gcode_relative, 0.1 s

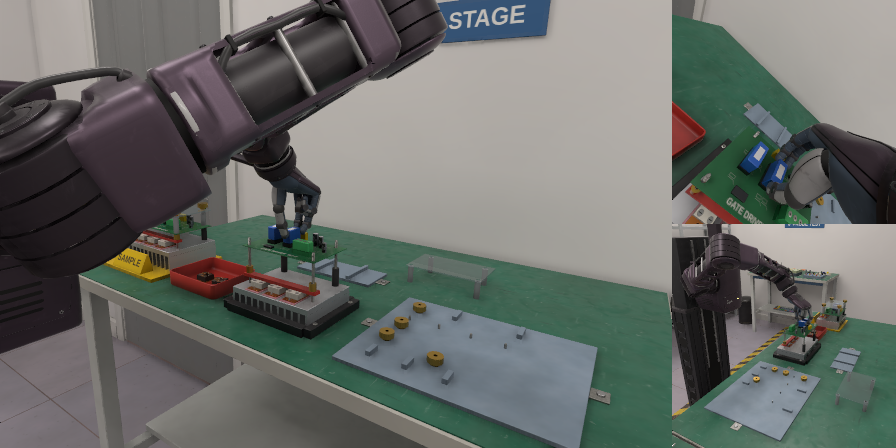R 483 -13 138, 0 -1 -100, 100 1 0, 24, tips 13 22 104, 20 58 105, 5 59 105, -9 36 47, -18 35 43. Base. Camera -59 -476 324, 80 55 -24, 57 -82 2

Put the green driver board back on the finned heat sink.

G91 G1 X0.6 Y-0.9 Z0.2 A0.0 B0.0 C0.0 S9.2
